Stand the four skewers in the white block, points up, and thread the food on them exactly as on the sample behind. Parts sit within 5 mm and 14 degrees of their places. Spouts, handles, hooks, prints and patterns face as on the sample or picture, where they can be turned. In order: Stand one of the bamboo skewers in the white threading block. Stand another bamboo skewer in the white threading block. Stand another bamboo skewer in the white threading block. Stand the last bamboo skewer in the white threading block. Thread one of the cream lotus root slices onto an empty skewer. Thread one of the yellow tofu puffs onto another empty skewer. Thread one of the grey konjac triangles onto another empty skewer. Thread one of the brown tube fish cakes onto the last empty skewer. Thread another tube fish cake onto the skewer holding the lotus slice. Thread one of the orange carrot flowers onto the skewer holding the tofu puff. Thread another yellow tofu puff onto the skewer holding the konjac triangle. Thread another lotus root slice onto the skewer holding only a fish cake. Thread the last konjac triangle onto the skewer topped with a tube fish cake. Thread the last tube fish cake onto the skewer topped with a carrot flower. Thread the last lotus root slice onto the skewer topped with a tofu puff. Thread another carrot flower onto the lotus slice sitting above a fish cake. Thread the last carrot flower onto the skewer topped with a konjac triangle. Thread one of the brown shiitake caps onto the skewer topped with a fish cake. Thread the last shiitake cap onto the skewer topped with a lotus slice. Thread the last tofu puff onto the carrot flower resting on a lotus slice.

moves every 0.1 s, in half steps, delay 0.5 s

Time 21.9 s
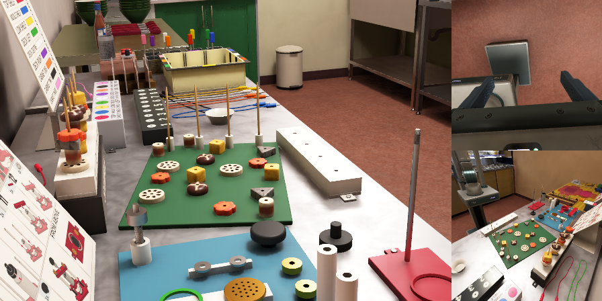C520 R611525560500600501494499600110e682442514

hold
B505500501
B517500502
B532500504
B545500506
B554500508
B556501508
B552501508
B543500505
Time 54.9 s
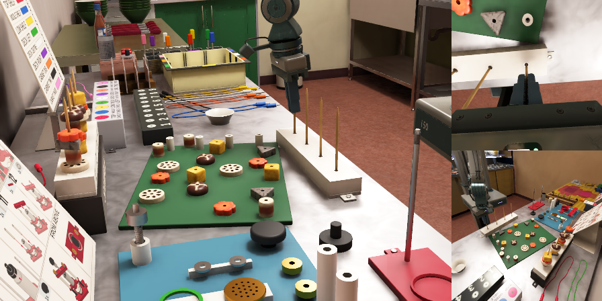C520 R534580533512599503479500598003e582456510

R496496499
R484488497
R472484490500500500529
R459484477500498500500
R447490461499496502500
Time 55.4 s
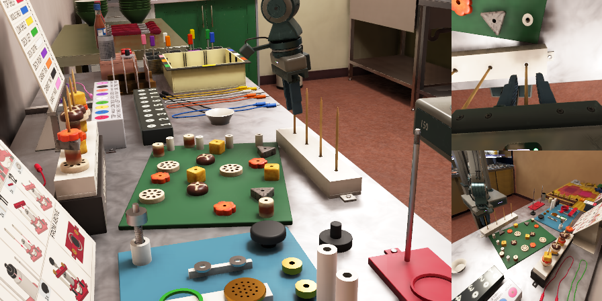C520 R534580533512599503479500598029e582456510

R439506442499494504500
R438522431499494507500
R437528425498492509500
R439530426497490510500
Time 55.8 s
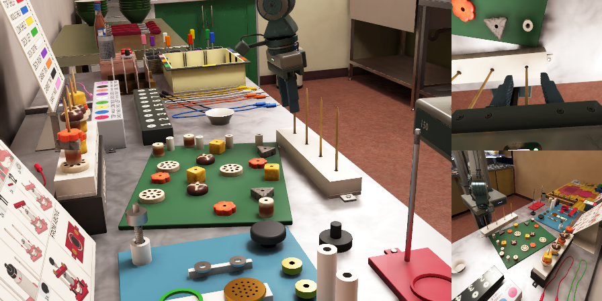C520 R530578532512599503479500598058e581457508

R440532425497490510500
R442530426496490507500
R444528430496492507500
R452526439498496506500
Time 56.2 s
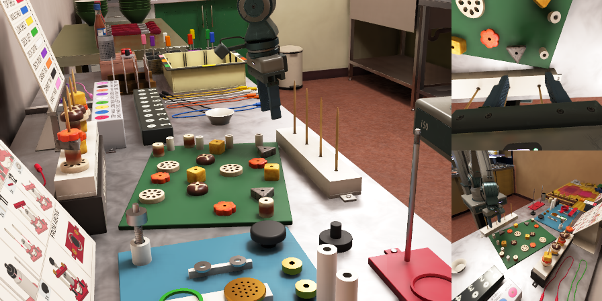C520 R515580517508600502474500596058e574462503

R466518456499498504500
R478510474
R490504490
hold
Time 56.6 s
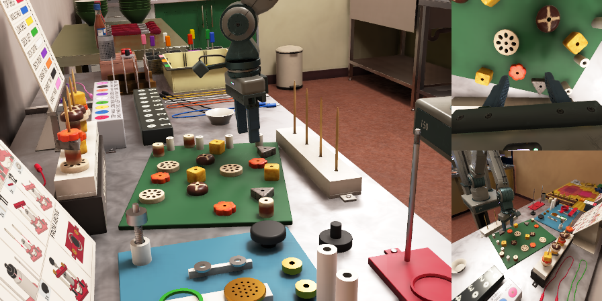C520 R504586503503600501467500595058e567469498

hold
hold
R502508501500500500497
R502520501
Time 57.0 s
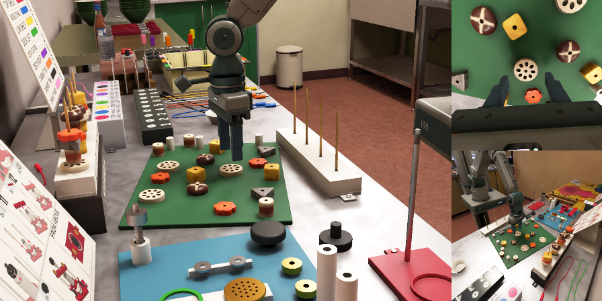C520 R497590494500600500466500594058e563473494

R500530500500500500497
R499534502
R500532503
R500524500
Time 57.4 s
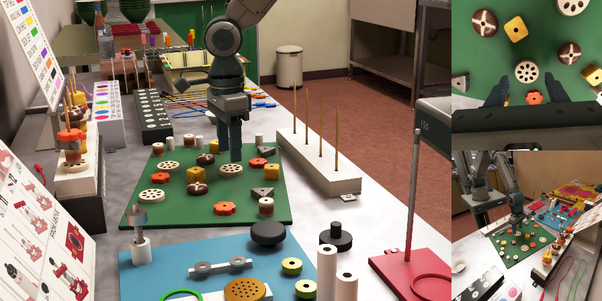C520 R497591494500600500466500594055e563473495

hold
R500502500
R502500501500500500497
R502500501500500500496
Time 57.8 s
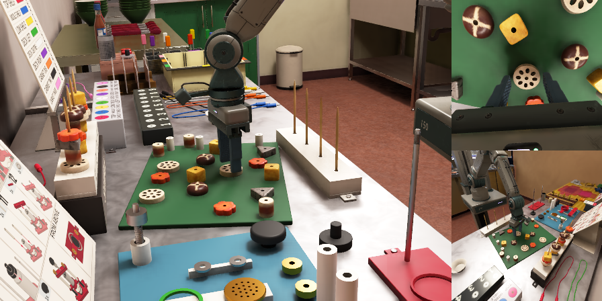C520 R497598495500600500466500594052e560477494

R500500500
R500500500500500500497
R500500500
R500500500500500500497
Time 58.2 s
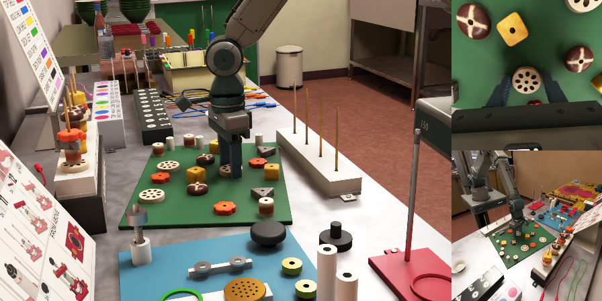C520 R497599494500600500466500594048e559478494

hold
hold
hold
hold
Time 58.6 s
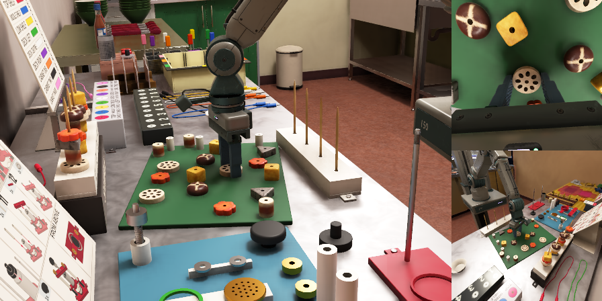C520 R497599494500600500466500594045e559478494

R500482500
R503460500
R512438495500502500500
R526424488500504500500
R549420478500508500500
R571426470500510500500
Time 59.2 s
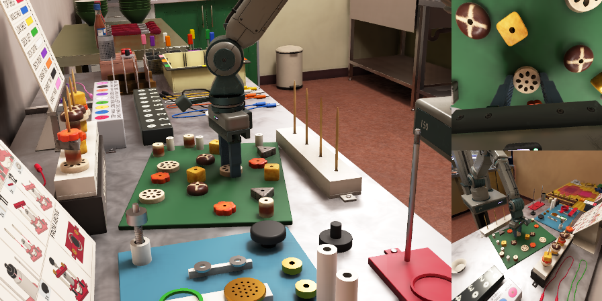C520 R497598494500600500466500594043e560477494

R580432465501512498500
R583436462501514498500
R583436462500514500500
R585436463498514499500
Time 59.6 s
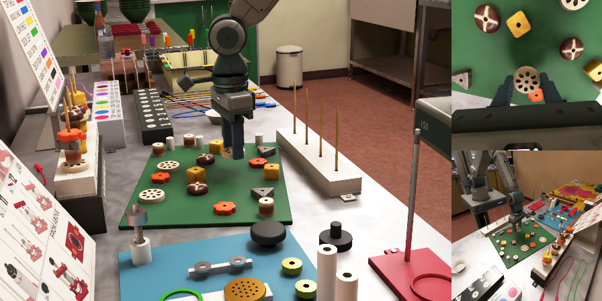C520 R501585493500600500468500595043e570466494

R583442465500512497500
R579452467501508498500
R561468473
R544482482
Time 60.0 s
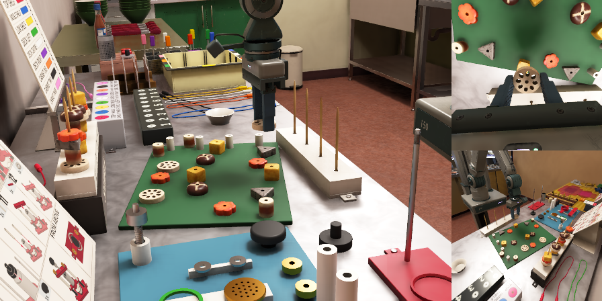C520 R518570485499600500477500597043e589454492

R522494489500502497500
hold
hold
hold
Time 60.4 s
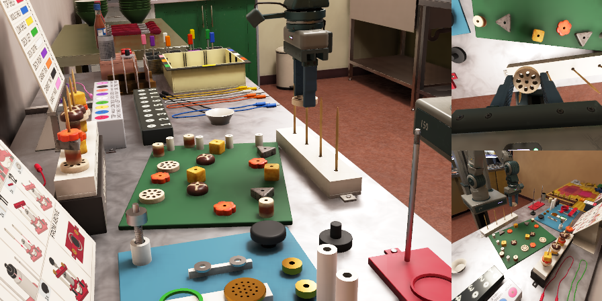C520 R536558477499600500485500599043e606446495

R516504503
R529510506
R529516506
R523520503
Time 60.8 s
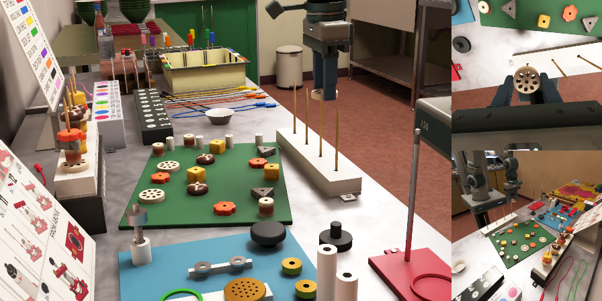C520 R540557475500600500486500599043e608446495

R512522502
R504520501
R500520500
R500518500500500500510
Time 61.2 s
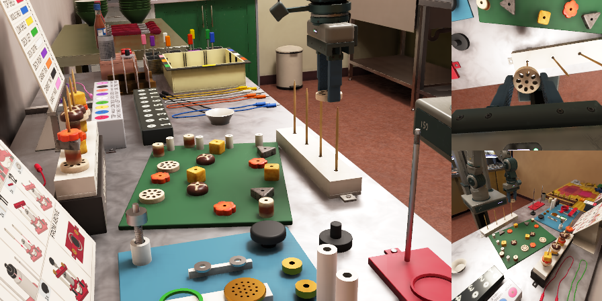C520 R545559476500600500486500599043e610445496

R500512500
hold
hold
R500496500
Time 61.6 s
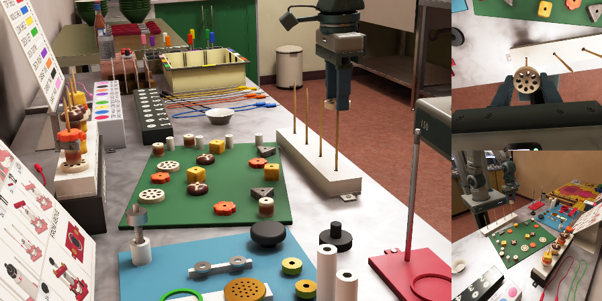C520 R546563476500600500486500599043e608445495

R500486500
R500476500
R500472500
R500472500
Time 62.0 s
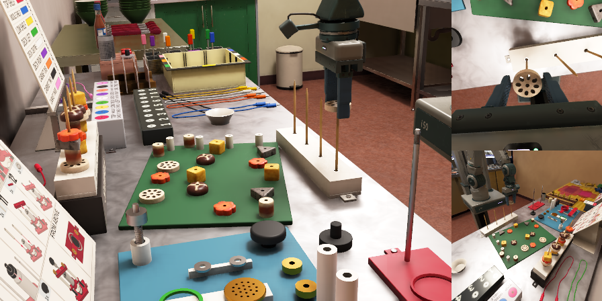C520 R546565476500600500486500599053e607446495

R499482502
hold
hold
hold
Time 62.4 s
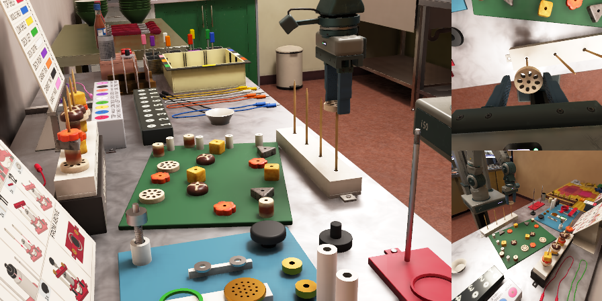C520 R546561476500600500486500599053e610445496

R500500500500500500460
hold
hold
hold
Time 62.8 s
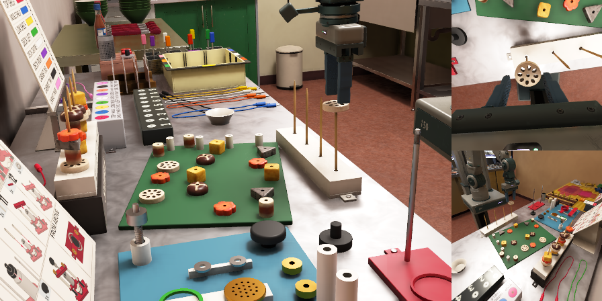C520 R546558476500600500486500599053e611445497

R500502500
R500508500
R503516500
R503520500
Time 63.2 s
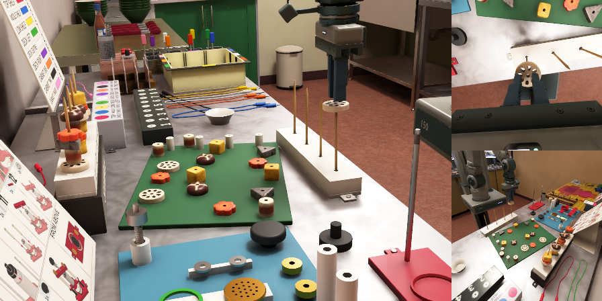C520 R546558476500600500486500599013e611445497

R500522500
R500532500
R503542500
R503544500500500500500
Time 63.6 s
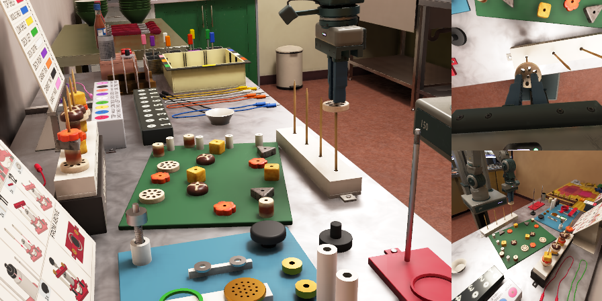C520 R546560476500600500486500599013e610445496

R503544500
R503546500
R503546500
R503546500
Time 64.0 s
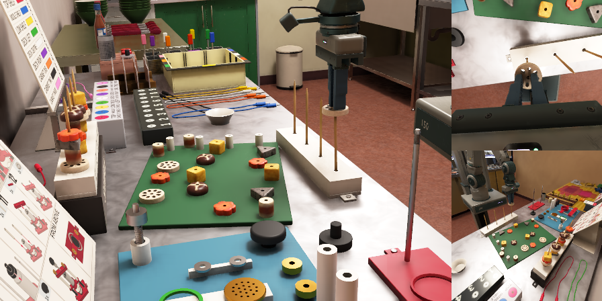C520 R546565476500600500486500599013e608446495

R503544500e472514477
R504546501
R504544501
R503540500
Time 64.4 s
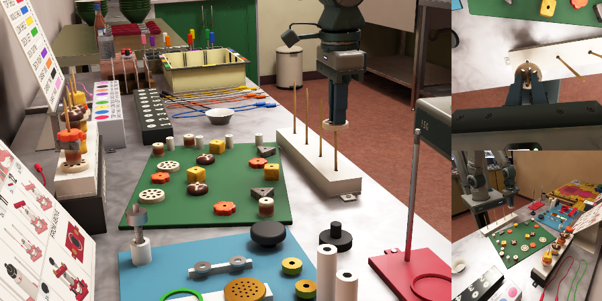C520 R546572476499600500486500599013e604447493

R503534500
R503526500
hold
hold
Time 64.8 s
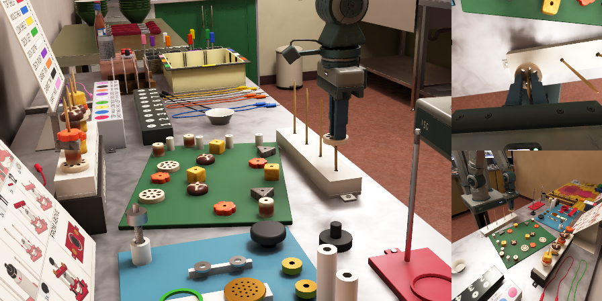C520 R547578476499600500486500599013e599449489

hold
R504502501501500493500
R506494502501500486500
R507494504503500474500
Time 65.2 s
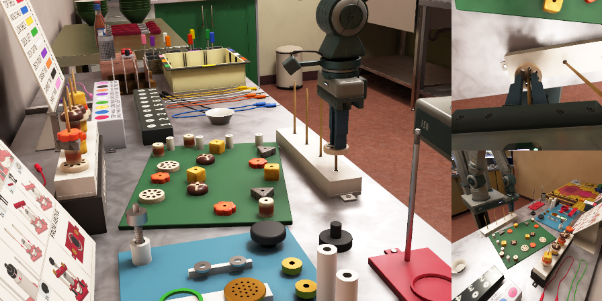C520 R547581476499600500486500599013e597451488

R511498506504500467500
R506506502506500464500
R503510500506500464500
R500516500505500465500
R500528500503500468500
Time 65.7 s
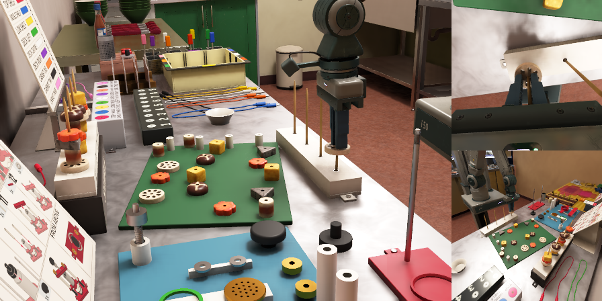C520 R548580476510599501486500599013e595452488

R500538500502500481500
R502542501
R504538501501500498500
R504534501
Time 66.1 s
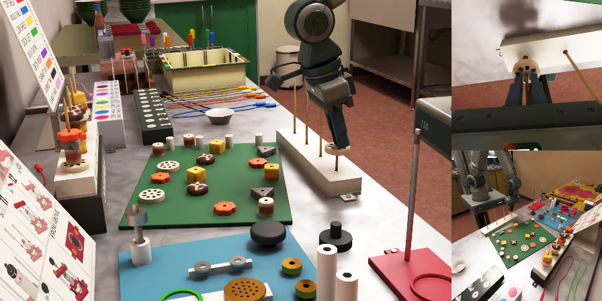C520 R549580476533594505486500599013e583458485

R504530501
R504526501
R504524501
R504524501
